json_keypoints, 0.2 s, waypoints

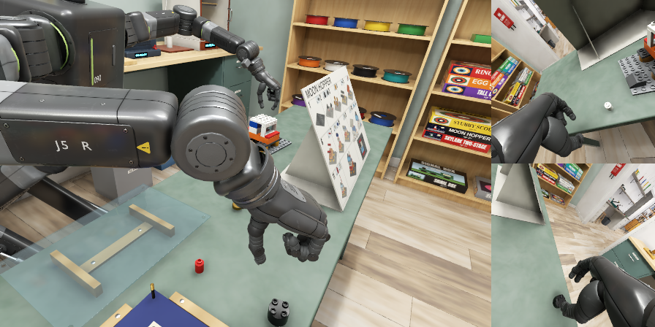R 557 -468 872, 0 1 -100, 96 30 0, 45, tips 15 17 124, 24 77 125, 6 77 125, -10 40 66, -22 39 60. L 577 369 821, 0 0 -100, -98 21 0, 17, tips 15 -25 124, 15 -69 125, 6 -44 74, -10 -40 66, -21 -39 60. Base. Camera 492 -760 1173, 1 87 -49, 100 3 8
{"right": {"points": [556.9, -468.4, 992.4, 525.9, -477.4, 872.3, 588.3, -458.1, 872.5], "thumb": [15.2, 16.8, 124.2], "index": [23.7, 77.3, 125.4], "middle": [6.3, 76.9, 124.9], "ring": [-9.9, 39.7, 66.2], "little": [-21.6, 39.0, 60.0]}, "left": {"points": [577.2, 369.1, 940.8, 558.9, 372.4, 820.8, 594.8, 364.8, 820.8], "thumb": [15.2, -24.8, 123.9], "index": [15.3, -69.1, 125.4], "middle": [6.3, -43.9, 74.2], "ring": [-9.9, -40.3, 65.8], "little": [-21.3, -39.3, 59.5]}, "base": [0.0, 0.0, 0.000]}

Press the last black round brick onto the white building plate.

{"right": {"points": [557.5, -481.9, 960.6, 525.9, -488.8, 840.5, 589.5, -474.2, 840.7], "thumb": [15.3, 16.8, 124.2], "index": [24.0, 77.0, 125.4], "middle": [6.3, 76.8, 125.0], "ring": [-10.2, 40.0, 65.2], "little": [-21.1, 38.3, 59.8]}, "left": {"points": [577.7, 369.7, 940.6, 559.2, 373.2, 820.7, 595.4, 365.7, 820.6], "thumb": [15.4, -24.6, 123.9], "index": [15.1, -69.4, 125.4], "middle": [6.4, -43.9, 74.5], "ring": [-10.0, -40.4, 64.9], "little": [-21.0, -39.5, 58.7]}, "base": [-0.2, -0.4, 0.000]}
